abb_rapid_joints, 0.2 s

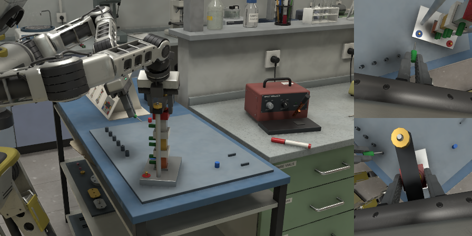R joints 101 10 -92 71 -70 74 -28, 503 63 222, 2 38 -92, 100 -5 0, 44. L joints 117 44 -110 128 -96 75 85, 399 143 179, 34 0 -94, 2 -100 1, 10. Torso joints 432. Base. Camera 627 -1059 607, -6 94 -34, 100 7 0
T_ROB_R: MoveAbsJ [100.9,10.4,-91.6,70.7,-69.7,73.9,-27.5], vmax, fine, tool0;
T_ROB_R: g_MoveTo 43.7;
T_ROB_L: MoveAbsJ [116.6,44.2,-110.2,128.0,-95.7,74.9,84.9], vmax, fine, tool0;
T_ROB_L: g_MoveTo 10.1;
Set_torso [432.4];
Set_base [0.0,0.0,0.0];

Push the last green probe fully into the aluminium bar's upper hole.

T_ROB_R: MoveAbsJ [100.5,10.2,-92.0,70.4,-69.8,74.0,-27.7], vmax, fine, tool0;
T_ROB_R: g_MoveTo 34.9;
T_ROB_L: MoveAbsJ [117.0,40.9,-110.1,131.5,-105.3,75.0,93.7], vmax, fine, tool0;
T_ROB_L: g_MoveTo 6.1;
